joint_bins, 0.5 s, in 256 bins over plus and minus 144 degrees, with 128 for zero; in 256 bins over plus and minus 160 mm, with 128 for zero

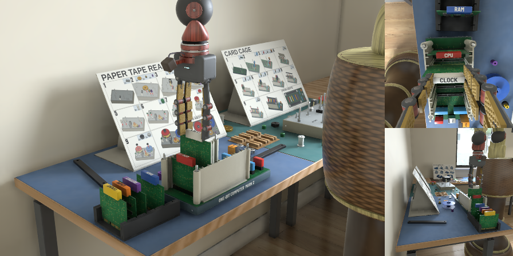R joints -37 32 19 112 0 17 132, 417 294 187, 0 0 -100, 100 -8 0, 52. Torso joints 361. Base. Camera -224 1118 538, 59 -74 -32, -79 -62 -1

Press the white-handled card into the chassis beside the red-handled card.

128 132 130 126 128 125 128 84 128 128 128 128
